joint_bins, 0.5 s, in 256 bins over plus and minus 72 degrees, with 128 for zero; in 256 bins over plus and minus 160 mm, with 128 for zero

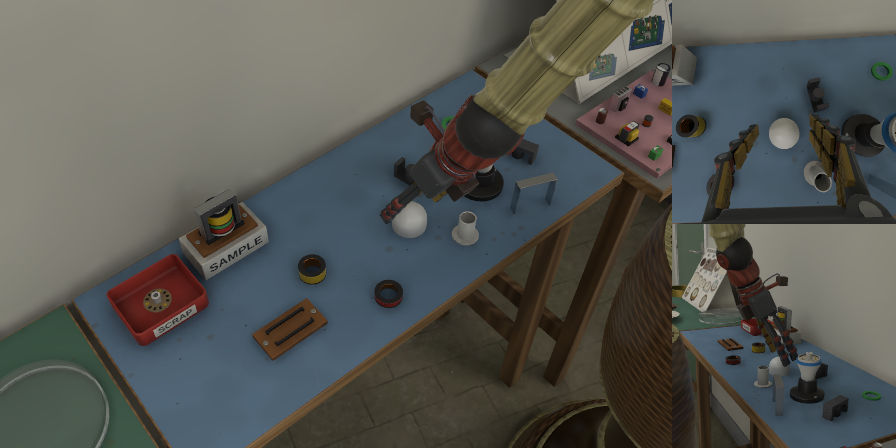R joints -28 -12 80 87 -82 14 -68, 502 174 59, 45 -3 -89, -8 -100 0, 82. Torso joints 269. Camera 2 758 927, 49 -41 -77, -68 -74 -3

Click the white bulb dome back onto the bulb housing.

128 128 138 119 123 128 133 135 128
